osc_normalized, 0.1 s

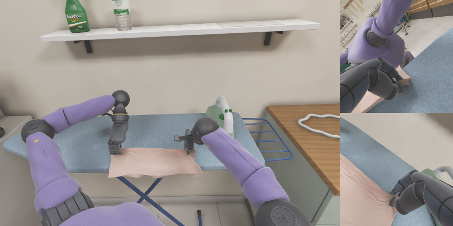R 581 252 910, -7 13 -99, 70 71 4, 0, tips 18 28 105, 26 40 107, 7 40 106. L 387 443 909, 1 1 -100, 71 70 1, 0, tips 16 -30 105, 26 -45 106, 7 -45 107. Camera 143 -130 1420, 58 63 -51, 72 -70 -5

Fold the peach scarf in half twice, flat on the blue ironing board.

[0.005, 0.012, -0.010, 0.000, 0.000, 0.000, 1.00, 0.000, 0.000, 0.000, 0.000, 0.000, 0.000, 0.000, 0.000, 0.000, 0.012, 0.008, -0.015, -0.006, 0.006, -0.001, 1.00, 0.000, 0.000, 0.000, 0.000, 0.000, 0.000, 0.000, 0.000, 0.000]
